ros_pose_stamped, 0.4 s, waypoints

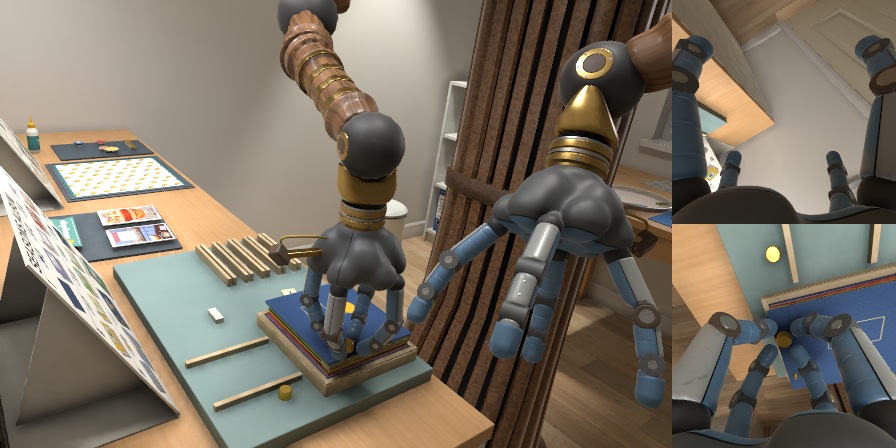R 562 205 96, 0 0 -100, -86 -51 0, 30, tips 0 -25 179, 25 0 179, -1 25 179, -25 0 179. L 555 456 243, 47 22 -85, -36 93 4, 195, tips 0 110 179, 110 0 179, 0 -110 179, -110 0 179. Base. Camera 979 675 531, -58 -72 -38, -80 59 10
right_pose: {position: {x: 0.5618, y: 0.2055, z: 0.0957}, orientation: {x: -0.868, y: 0.496, z: 0.000, w: 0.001}}
right_gripper: {position: 0.0299}
right_thumb: {thumb_x: 0.0000, thumb_y: -0.0250, thumb_z: 0.1787}
right_index: {index_x: 0.0247, index_y: -0.0002, index_z: 0.1787}
right_middle: {middle_x: -0.0006, middle_y: 0.0245, middle_z: 0.1788}
right_ring: {ring_x: -0.0250, ring_y: -0.0003, ring_z: 0.1788}
left_pose: {position: {x: 0.5548, y: 0.4558, z: 0.2428}, orientation: {x: -0.171, y: 0.948, z: 0.071, w: 0.261}}
left_gripper: {position: 0.1954}
left_thumb: {thumb_x: 0.0000, thumb_y: 0.1101, thumb_z: 0.1786}
left_index: {index_x: 0.1101, index_y: 0.0000, index_z: 0.1788}
left_middle: {middle_x: 0.0000, middle_y: -0.1098, middle_z: 0.1789}
left_ring: {ring_x: -0.1100, ring_y: -0.0003, ring_z: 0.1791}
base: {forward: 0.0000, left: 0.0000, turn_left: 0.000}

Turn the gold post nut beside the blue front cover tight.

right_pose: {position: {x: 0.5614, y: 0.2051, z: 0.0949}, orientation: {x: -0.912, y: 0.410, z: 0.000, w: 0.000}}
right_gripper: {position: 0.0139}
right_thumb: {thumb_x: 0.0000, thumb_y: -0.0159, thumb_z: 0.1788}
right_index: {index_x: 0.0162, index_y: -0.0002, index_z: 0.1790}
right_middle: {middle_x: 0.0002, middle_y: 0.0161, middle_z: 0.1789}
right_ring: {ring_x: -0.0165, ring_y: -0.0003, ring_z: 0.1790}
left_thumb: {thumb_x: 0.0000, thumb_y: 0.1107, thumb_z: 0.1788}
left_index: {index_x: 0.1096, index_y: 0.0001, index_z: 0.1788}
left_middle: {middle_x: 0.0000, middle_y: -0.1092, middle_z: 0.1791}
left_ring: {ring_x: -0.1096, ring_y: -0.0002, ring_z: 0.1791}
